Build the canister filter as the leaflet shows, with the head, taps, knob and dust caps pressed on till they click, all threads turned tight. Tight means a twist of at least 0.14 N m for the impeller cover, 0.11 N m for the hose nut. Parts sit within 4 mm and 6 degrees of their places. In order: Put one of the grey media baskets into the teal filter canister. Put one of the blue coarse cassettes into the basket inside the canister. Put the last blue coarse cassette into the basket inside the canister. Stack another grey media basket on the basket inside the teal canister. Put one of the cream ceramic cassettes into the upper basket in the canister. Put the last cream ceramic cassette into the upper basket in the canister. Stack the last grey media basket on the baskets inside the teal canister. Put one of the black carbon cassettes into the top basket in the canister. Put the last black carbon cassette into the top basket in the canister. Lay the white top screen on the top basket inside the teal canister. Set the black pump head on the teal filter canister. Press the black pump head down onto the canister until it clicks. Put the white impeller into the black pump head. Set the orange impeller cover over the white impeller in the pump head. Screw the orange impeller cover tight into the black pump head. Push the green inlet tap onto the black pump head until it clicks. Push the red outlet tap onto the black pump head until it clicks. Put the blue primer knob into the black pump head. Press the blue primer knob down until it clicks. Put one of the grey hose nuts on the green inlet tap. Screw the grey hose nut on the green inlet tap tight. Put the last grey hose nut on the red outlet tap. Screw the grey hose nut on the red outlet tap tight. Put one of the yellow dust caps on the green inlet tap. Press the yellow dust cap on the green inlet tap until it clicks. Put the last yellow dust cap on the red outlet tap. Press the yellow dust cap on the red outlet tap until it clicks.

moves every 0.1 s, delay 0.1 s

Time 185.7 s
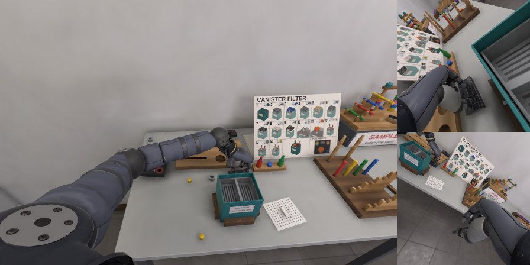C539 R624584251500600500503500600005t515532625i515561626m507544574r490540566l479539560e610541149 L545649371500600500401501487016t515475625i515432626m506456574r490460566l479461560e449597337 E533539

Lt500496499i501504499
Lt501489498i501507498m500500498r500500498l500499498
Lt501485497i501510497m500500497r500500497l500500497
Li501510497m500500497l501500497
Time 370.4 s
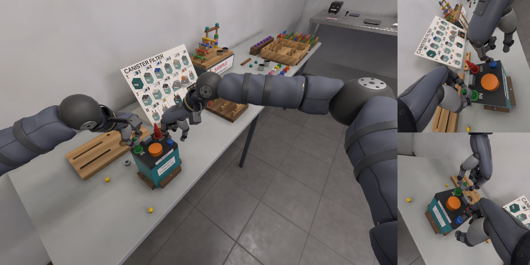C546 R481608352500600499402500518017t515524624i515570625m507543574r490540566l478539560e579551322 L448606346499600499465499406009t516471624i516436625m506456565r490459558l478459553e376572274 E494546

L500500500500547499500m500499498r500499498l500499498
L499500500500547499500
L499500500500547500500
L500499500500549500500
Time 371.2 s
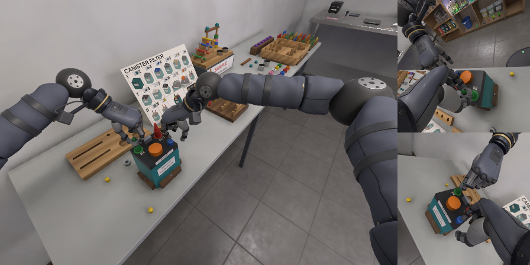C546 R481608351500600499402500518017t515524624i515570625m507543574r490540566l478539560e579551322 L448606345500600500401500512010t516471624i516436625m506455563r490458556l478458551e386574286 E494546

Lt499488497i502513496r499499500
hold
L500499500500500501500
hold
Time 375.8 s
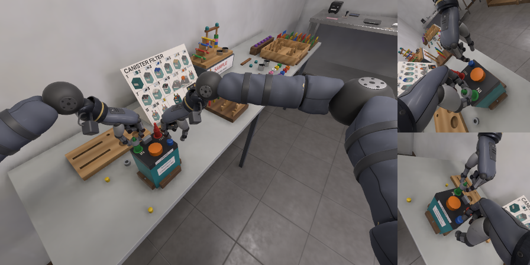C546 R481608352500600500402500518017t515524624i515570625m507543574r490540566l478539560e579551322 L448605346499600500411499454010t516471624i515436625m507456563r490459556l478459551e378572278 E494546

L500499500500547499500
L500499499500537499500
L500499499500524500500
L500499499501512500500
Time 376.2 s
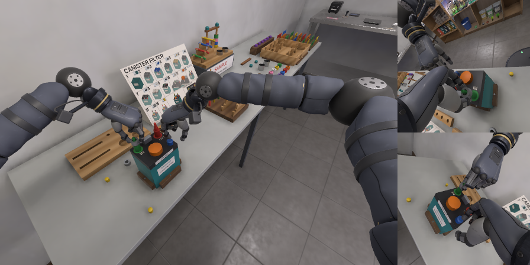C546 R481608351500600499402500518017t515524624i515570625m507543574r490540566l478539560e579551322 L448605345500600500401500513010t516471624i515436625m507455563r490457556l478458550e386573287 E494546

hold
hold
hold
hold
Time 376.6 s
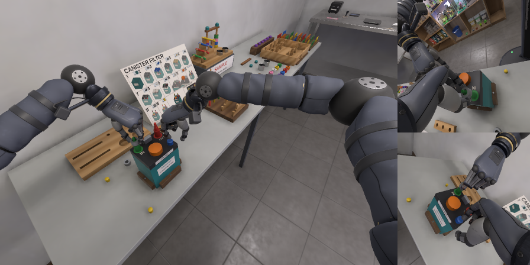C546 R481608351500600499402500518017t515524624i515570625m507543574r490540566l478539560e579551322 L448605345500600501402500519010t515471624i515436625m507455563r490457556l478458550e387573287 E494546

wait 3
Lt500493498i501508498
L501498500499498501500t500499500i500501500
L501498500499493501500t500501500i500499500
L500499500500486500500t500502500i500497500
L500500499501470500500t500503500i500496500e481498479
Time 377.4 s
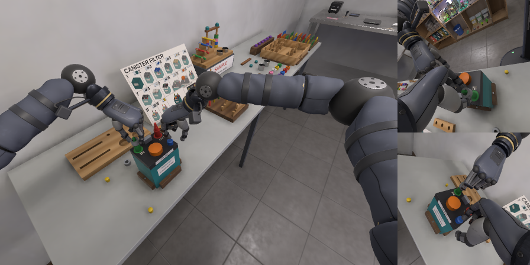C546 R481608351500600499402500518017t515524624i515570625m507543574r490540566l478539560e579551322 L448605345499600500401499512013t515473624i515435625m507455563r490457556l478458550e385573286 E494546

L500500499500455500500t500503500i500496500
L499500499500450500500
L500500499500451500500m500501505r500501502l500501501
L501500500500452499500t500501500i500499500m500501506r500502506l501502505
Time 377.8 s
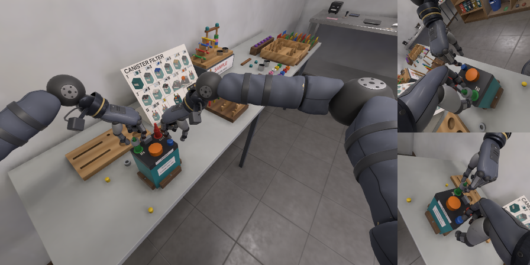C546 R481608352500600499402500518017t515524624i515570625m507543574r490540566l478539560e579551322 L448605346499600499414499449018t515476624i515430625m507455563r490457556l478458550e377572275 E494546

L501500501500452499500m499500507r500502504l500502504
L500500501500452500500m499500506r500501507l501502506
L500499500500450500500m500500502r500501505l500500503
L500500500500449500500m500500502r500501505l500499503
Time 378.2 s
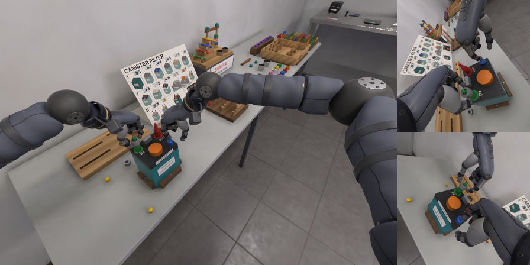C546 R481608352500600499402500518017t515524624i515570625m507543574r490540566l478539560e579551322 L448605345500600499469499405018t515476624i515429625m506456571r490459562l478461556e377572276 E494546

L500500501500448501500m500500502r500500502l501500502
L500499501500453501500l501500501
L500499501500464501500m500500502
L500500500500477501500l500501501
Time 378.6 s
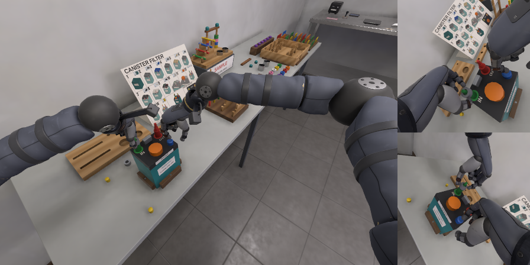C546 R481608351500600499402500518017t515524624i515570625m507543574r490540566l478539560e579551322 L448605346501600500538500408018t515476624i515429625m506457573r490460566l479460559e388576287 E494546

L500501499499490501500m500500501
hold
hold
L500500500500500500500
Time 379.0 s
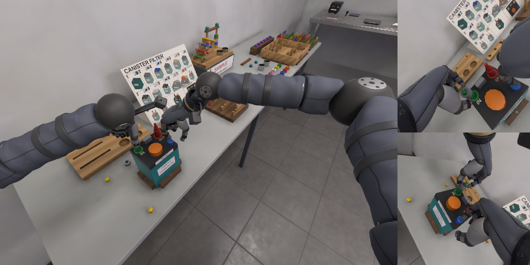C546 R481608352500600500402500518017t515524624i515570625m507543574r490540566l478539560e579551322 L448605346500600500551500414018t515476624i515429625m506457574r490460566l478461559e390576290 E494546

Lt500495500i500505500
hold
Li500505500
Lt500499500i500506500
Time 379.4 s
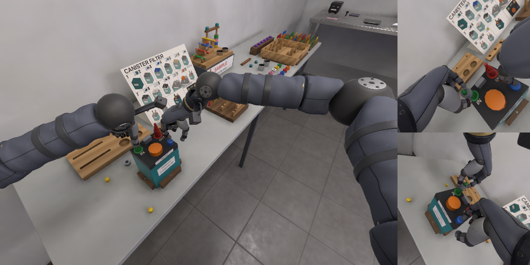C546 R481608352500600499402500518017t515524624i515570625m507543574r490540566l478539560e579551322 L448605346500600500551500414013t515473624i515433626m506457574r490460566l478461559e390576290 E494546

Lt500501500i500506500
Lt500497499i500504499
Lt500491498i501507498m500500498r500500498l501499498
Lt501486496i502511496m500500497r500500497
L500500499500505500500m500500497l501499497
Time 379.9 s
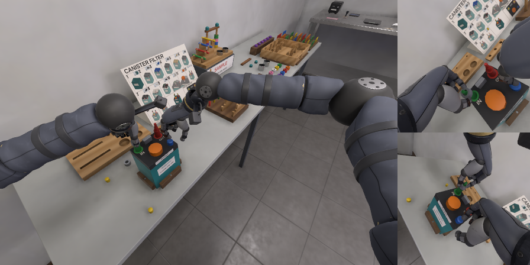C546 R481608351500600499402500518017t515524624i515570625m507543574r490540566l478539560e579551322 L448605346500600500551500414011t515472624i515436626m506457572r490460564l479460558e390576290 E494546

L499500499500515500500t501486497i502513496m500500497r500500497
L499500500500528500500m500500497r500500497l501500498
L499500500500541500500m500500497l500500498
L499500499500549500500m500500497r500500497l500500498
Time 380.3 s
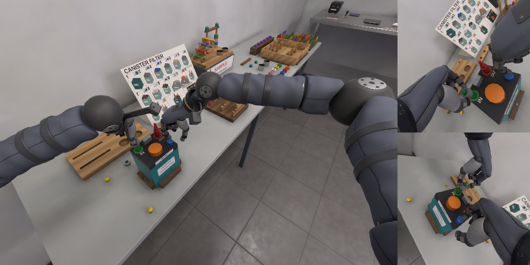C546 R481608352500600499402500518017t515524624i515570625m507543574r490540566l478539560e579551322 L448605346500600499514499401010t516471624i515436625m507456569r490460561l479460555e382575282 E494546

L500500499500552499500
L500500500500551499500m500500497r500499497l500499498
L500500500500548499500
L500500500500547499500m500500497r500499498l500499498
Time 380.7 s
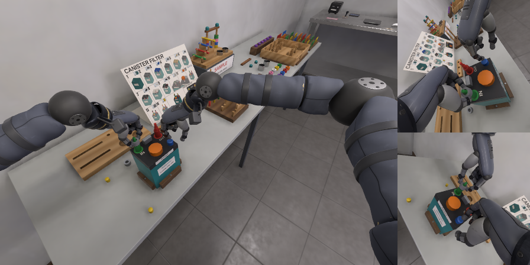C546 R481608352500600499402500518017t515524624i515570625m507543574r490540566l478539560e579551322 L448605346499600499443499418010t516471624i515435625m507456565r490459558l478459553e376573274 E494546

L500500500500547499500
L500500500500547499500
L500500499500549500500t499488497m500499499r500499499l500499499
L500500499501548500500e520499526
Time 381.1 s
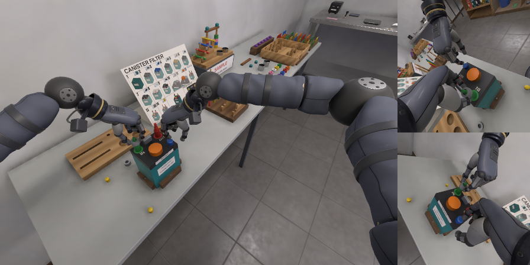C546 R481608351500600500402500518017t515524624i515570625m507543574r490540566l478539560e579551322 L448605345499600499403499476010t515470624i515435625m507456563r490459557l478459552e380574280 E494546

L500500500501539499500
L500500500500527500500
L500499499500514500500
hold
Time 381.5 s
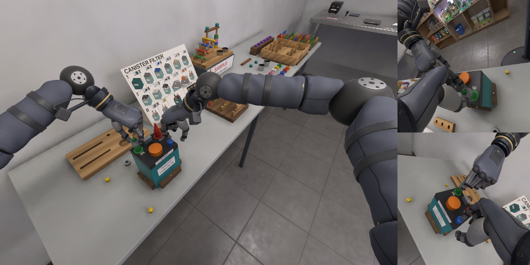C546 R481608351500600499402500518017t515524624i515570625m507543574r490540566l478539560e579551322 L448605345500600500402500518010t514471624i515435625m507455563r490458556l478458551e386573287 E494546

hold
L501500500t501491498i501510498
L501500500500499501500t500497499i500503499
L501500500500494501500t500501500i500499500
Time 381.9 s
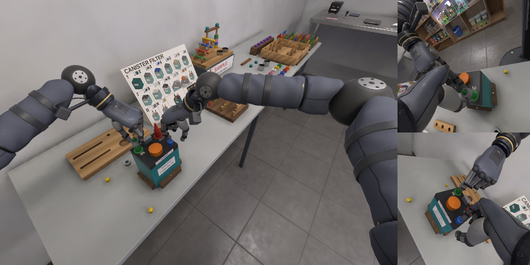C546 R481608352500600500402500518017t515524624i515570625m507543574r490540566l478539560e579551322 L448605345500600500402500518011t514471624i515435626m507455563r490458556l478458551e387573287 E494546

L501500500500486500500t500502500i500498500
L500500500500469500500t500503500i500496500
L499500500500455500500t500504500i500495500m500500501
L499500499501451500500t501504500m500501505r500501504l500500503
